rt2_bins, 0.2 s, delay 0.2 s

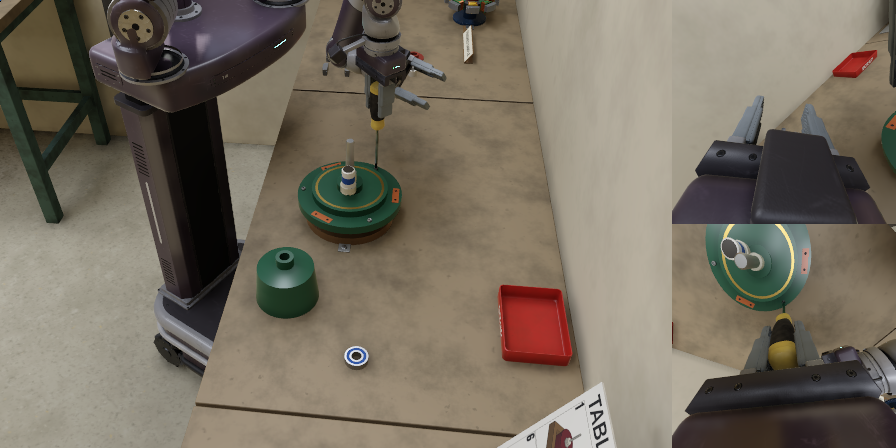R 412 49 218, -1 1 -100, -93 36 1, 30. L 463 165 214, 100 -6 -7, -9 -76 -64, 56. Base. Camera 1015 -925 944, -44 60 -67, 81 58 -1

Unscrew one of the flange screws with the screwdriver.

0 128 128 128 127 128 216 199 128 128 128 128 128 128 104 128 128 128
